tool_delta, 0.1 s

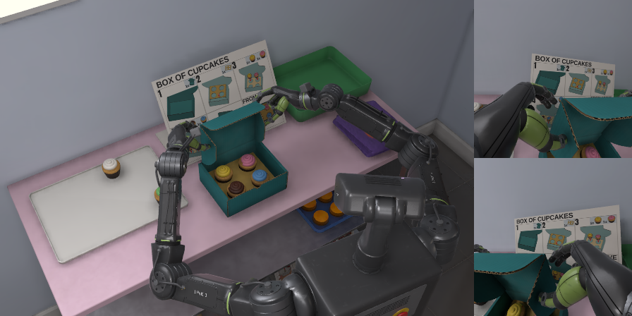R 63 1211 1295, -74 62 -26, -44 -16 88, 57, tips 15 11 125, 24 82 125, 6 83 125, -10 40 66, -22 39 60. L -120 1208 1187, 57 63 54, 59 15 -79, 57, tips 15 -10 125, 24 -83 125, 7 -82 125, -10 -40 67, -21 -39 60. Base. Camera 1422, -1 74 68, 100 1 0

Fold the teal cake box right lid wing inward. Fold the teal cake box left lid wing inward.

R503487505507495470499t502500500i500500500m500500500r500500499l500500500 L503516508494495531499t501499500i500500501m500500500r500500500l500500500 B500500500
